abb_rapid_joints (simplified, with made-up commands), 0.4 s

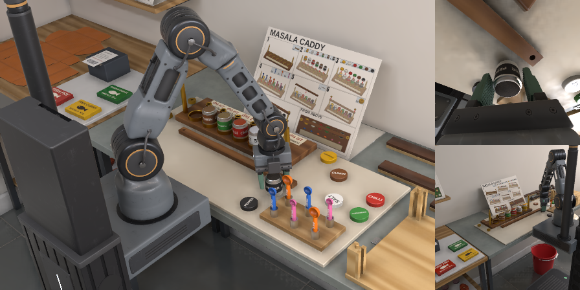R joints 28 23 129 0 27 -76, 364 -162 53, 1 0 -100, 74 -68 1, 55. Torso joints 504. Base. Camera -668 -1101 1096, 56 62 -55, 70 -71 -9
MoveAbsJ [28.1,22.8,129.5,0.4,27.3,-75.9], v10, fine, tool0;
g_MoveTo 54.8;
Set_torso [503.7];
Set_base [0.0,0.0,0.0];

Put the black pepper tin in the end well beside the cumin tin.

g_MoveTo 11.3;
